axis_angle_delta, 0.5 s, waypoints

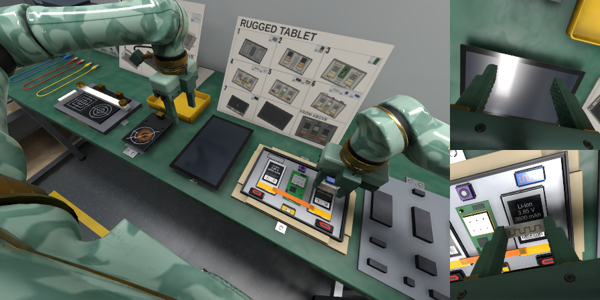R 467 -89 857, 0 0 -100, 1 -100 0, 45. L 455 320 934, 0 0 -100, 100 1 0, 66. Base. Camera 175 36 1264, 53 29 -80, 49 -87 0

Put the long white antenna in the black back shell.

right position: 4.3 12.3 -0.3; rotation: 0.69 -0.72 0.08 0.6; gripper: 3.5
left position: 0.0 0.0 0.0; rotation: -1.00 -0.05 -0.03 0.1
base: 0.0 0.0 0.0
